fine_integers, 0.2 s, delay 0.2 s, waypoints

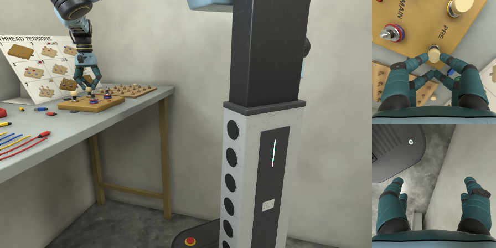R 134 -260 528, 22 -1 -98, 88 -42 20, 112, tips 19 -66 131, 19 66 131, -19 66 131, -19 -66 131. L 445 425 904, 0 0 -100, 32 95 0, 17, tips 19 17 129, 19 -17 130, -19 -5 127, -19 5 126. Base. Camera -653 503 1076, 86 -40 -31, -42 -91 -1
13420,-26001,52782,25318,16109,2690,11170,1858,-6593,13112,1857,6573,13120,-1857,6574,13120,-1857,-6579,13117,44532,42473,90389,5070,30986,-64,1744,1942,1699,12949,1857,-1666,13041,-1857,-473,12667,-1857,501,12647,0,0,0

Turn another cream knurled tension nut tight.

13401,-26031,52769,25412,16127,2826,11170,1858,-6583,13117,1857,6567,13123,-1857,6567,13123,-1857,-6567,13123,43926,41652,90389,13011,28593,-19,365,1828,-618,11841,1857,2232,10442,-1857,2125,10767,-1857,-2088,10849,-3,3,6
